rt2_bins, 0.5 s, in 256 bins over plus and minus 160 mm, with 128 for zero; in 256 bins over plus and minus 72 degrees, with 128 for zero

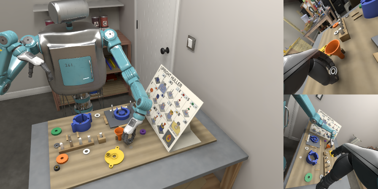R 370 -180 359, 0 0 -100, 50 87 0, 96, tips 15 -12 123, 21 106 124, 4 106 125. L 619 218 30, 0 0 -100, -55 83 0, 27, tips 15 -24 124, 23 -67 125, 6 -66 125. Base. Camera 1422 11 881, -79 27 -55, 31 95 1

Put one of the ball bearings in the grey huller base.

0 128 128 128 128 128 128 0 128 128 128 128 128 128 128 128 128 128 128 128 128 128 128 223 128 125 127 128 129 128 128 128 128 128 128 128
